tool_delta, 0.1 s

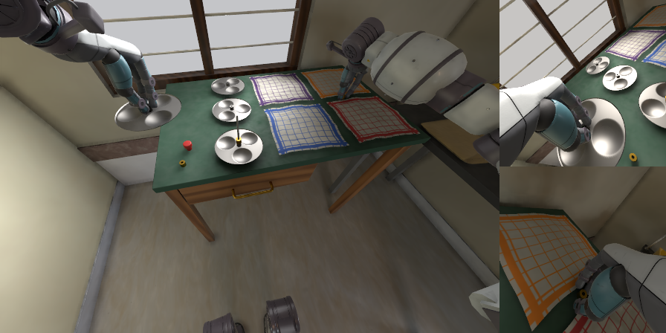R 418 407 696, -1 100 -1, 78 1 63, 19, tips 21 38 153, 34 78 154, 9 77 154. L -257 238 365, 0 100 0, -3 0 -100, 3, tips 22 -45 153, 33 -69 155, 9 -68 154. Base. Head -14 54. Camera 1228, 0 81 59, 100 0 0

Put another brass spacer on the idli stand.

R500500500500500500492t500504500i500495500m500495500 L500500500500500500497t504481494i498513495m500508497
